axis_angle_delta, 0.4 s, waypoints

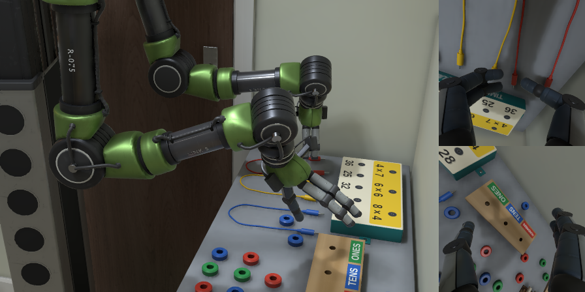R 477 -231 142, 61 -9 -79, 50 -72 47, 126, tips 0 -75 146, 12 74 147, -12 74 147. L 510 176 56, 0 -11 -99, 3 99 -11, 26, tips 0 22 129, 12 -21 130, -12 -21 130. Base. Camera 294 -1109 713, -1 90 -44, 100 1 0

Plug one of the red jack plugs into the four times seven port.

right position: 0.0 0.0 0.0; index: 0.0 0.0 0.0; middle: 0.0 0.0 0.0
left position: 0.8 1.7 -0.2; rotation: 0.15 0.10 0.98 2.3; gripper: 2.6; thumb: 0.0 0.0 0.0; index: 0.0 0.0 0.0; middle: 0.0 0.0 0.0
base: 0.0 0.0 0.0
